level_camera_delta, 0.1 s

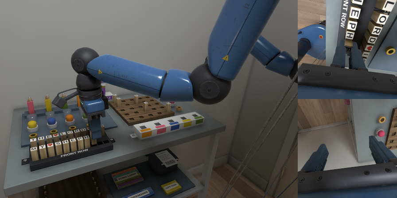R 310 227 907, -13 98 12, -87 -6 -50, 94. L -145 344 537, 6 100 3, -49 0 87, 14. Base. Camera 1255, 2 38 93, 100 -6 0

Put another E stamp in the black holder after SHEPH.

R500500500 L500506500500500500486 B500500500
